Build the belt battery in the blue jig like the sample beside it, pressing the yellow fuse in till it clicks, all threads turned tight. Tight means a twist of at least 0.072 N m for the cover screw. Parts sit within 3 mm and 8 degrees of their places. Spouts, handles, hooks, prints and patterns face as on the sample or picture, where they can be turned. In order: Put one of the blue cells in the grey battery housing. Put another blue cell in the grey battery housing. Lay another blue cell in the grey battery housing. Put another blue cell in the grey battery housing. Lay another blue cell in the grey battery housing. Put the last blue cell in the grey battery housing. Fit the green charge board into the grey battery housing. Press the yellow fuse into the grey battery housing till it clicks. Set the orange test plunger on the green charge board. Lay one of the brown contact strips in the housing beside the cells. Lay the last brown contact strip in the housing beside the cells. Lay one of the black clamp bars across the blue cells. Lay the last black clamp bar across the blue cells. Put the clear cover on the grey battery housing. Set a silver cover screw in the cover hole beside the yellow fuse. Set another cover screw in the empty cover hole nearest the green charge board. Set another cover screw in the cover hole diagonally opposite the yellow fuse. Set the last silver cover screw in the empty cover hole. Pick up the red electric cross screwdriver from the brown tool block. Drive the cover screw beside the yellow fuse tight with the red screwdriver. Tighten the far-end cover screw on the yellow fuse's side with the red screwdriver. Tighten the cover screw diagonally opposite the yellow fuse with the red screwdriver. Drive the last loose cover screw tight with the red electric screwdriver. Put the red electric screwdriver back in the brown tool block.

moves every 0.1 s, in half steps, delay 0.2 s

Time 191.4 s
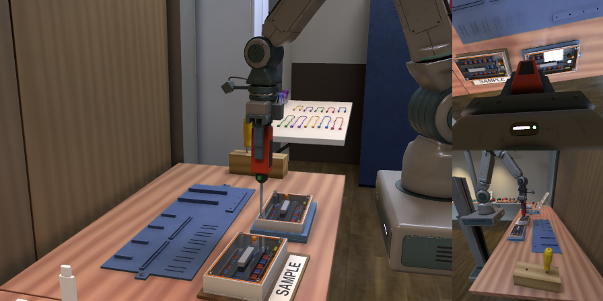C514 R522568522499600500536500593042e576448488

hold
hold
hold
hold
hold
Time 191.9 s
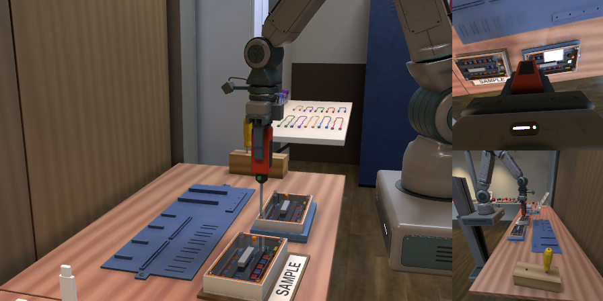C514 R522568522500600500536500593042e576448488

hold
hold
R502516499
hold
R500516500
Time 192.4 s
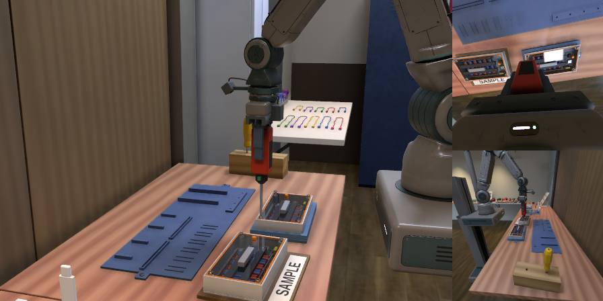C514 R522568522499600500536500593042e575448488

R500516500
hold
hold
hold
hold
